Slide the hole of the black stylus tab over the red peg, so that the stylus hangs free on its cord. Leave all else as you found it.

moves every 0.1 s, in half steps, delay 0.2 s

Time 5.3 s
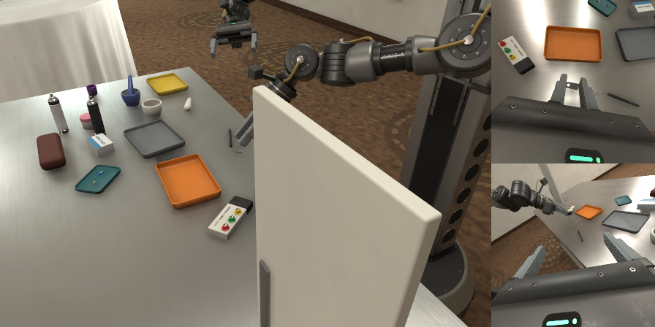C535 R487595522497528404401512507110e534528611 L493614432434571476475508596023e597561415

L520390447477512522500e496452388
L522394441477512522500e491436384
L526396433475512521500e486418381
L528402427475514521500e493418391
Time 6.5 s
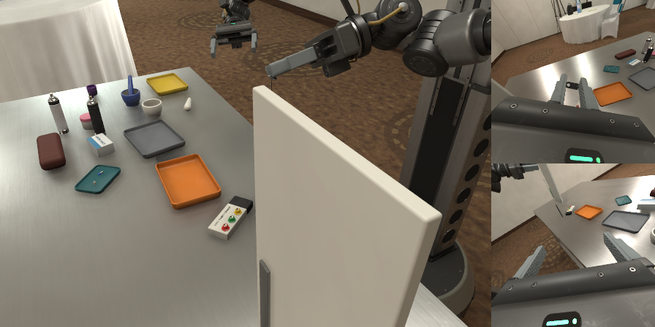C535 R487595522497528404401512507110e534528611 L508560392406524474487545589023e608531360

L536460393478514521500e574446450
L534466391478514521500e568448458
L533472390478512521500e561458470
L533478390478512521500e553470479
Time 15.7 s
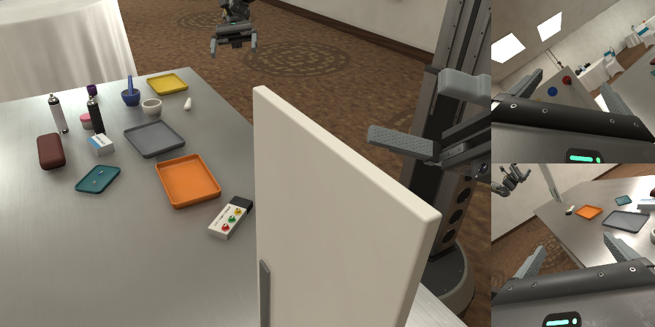C535 R487595522497528404401512507110e534528611 L536547329404471503479576561109e639522346

hold
hold
hold
hold
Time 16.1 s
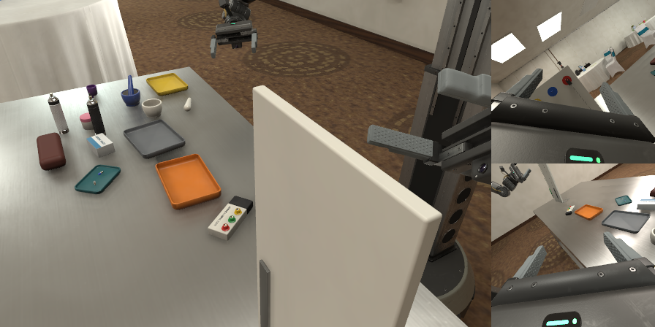C535 R487595522497528404401512507110e534528611 L536547329404471503479576561109e639522346

hold
hold
hold
hold
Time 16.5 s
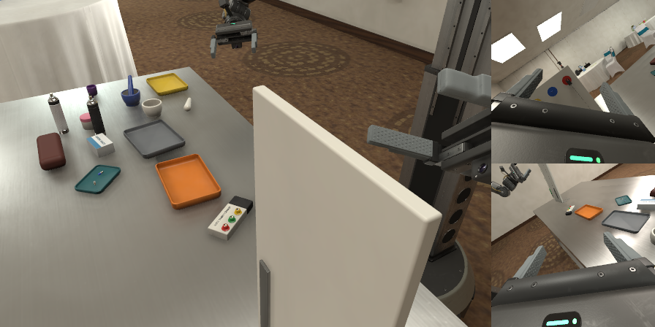C535 R487595522497528404401512507110e534528611 L536547329404471503479576561109e639522346

hold
hold
hold
hold
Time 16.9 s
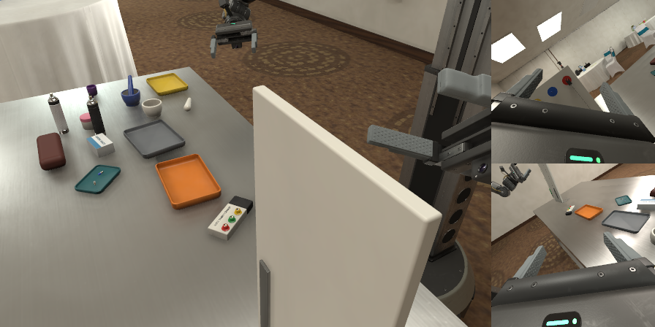C535 R487595522497528404401512507110e534528611 L536547329404471503479576561109e639522346

done
